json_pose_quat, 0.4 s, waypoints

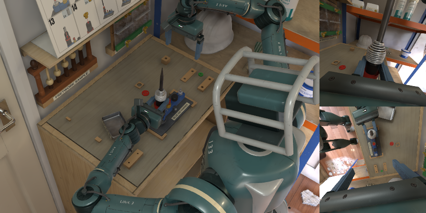R 419 -238 1226, -1 0 -100, 100 0 -1, 110. L 436 -153 1026, 9 -99 -8, -100 -9 0, 35. Base. Camera -99 639 2101, 37 -54 -76, -80 -60 4
{"right": {"position": [0.419, -0.238, 1.226], "rotation": [0.002, -0.706, -0.708, 0.003], "gripper": 0.110}, "left": {"position": [0.436, -0.153, 1.026], "rotation": [0.456, 0.543, -0.495, 0.502], "gripper": 0.035}, "base": [0.000, 0.000, 0.000]}

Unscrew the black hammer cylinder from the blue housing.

{"right": {"position": [0.420, -0.239, 1.227]}, "left": {"position": [0.440, -0.152, 1.026], "rotation": [0.267, 0.678, -0.288, 0.622], "gripper": 0.026}}
